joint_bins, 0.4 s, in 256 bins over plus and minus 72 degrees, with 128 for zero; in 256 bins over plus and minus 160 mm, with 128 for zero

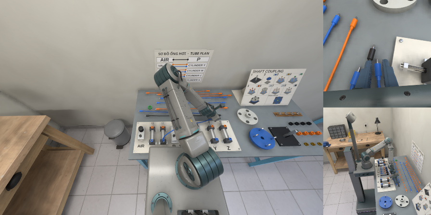R joints -25 67 -52 132 -8 -20 -97, 433 -281 37, 21 -68 -70, -95 -30 1, 19. Torso joints 607. Base. Head 0 54. Camera -4 150 759, 58 0 -81, 0 -100 0

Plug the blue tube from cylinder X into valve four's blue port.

129 133 130 126 130 127 130 45 128 128 128 128 128 128
